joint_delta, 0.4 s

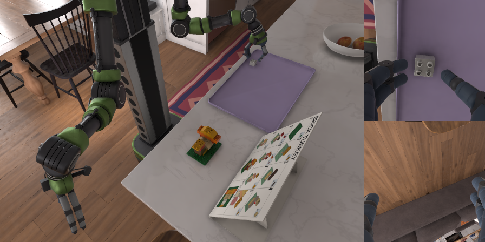R joints 55 29 88 -32 -114 -54, 387 -744 183, 27 -40 -88, 94 -6 32, 126, tips 0 -75 146, 12 74 147, -12 74 147. L joints 31 -11 117 18 -71 152, 412 379 51, 0 0 -100, 100 5 0, 46, tips 0 32 145, 12 -31 146, -12 -31 147. Torso joints 764. Base. Camera 827 -682 872, -43 45 -78, 78 63 -7

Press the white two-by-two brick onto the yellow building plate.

Ri500500500m500500500 L503497488512515488501t500500500i500500500m500500500 B500500500
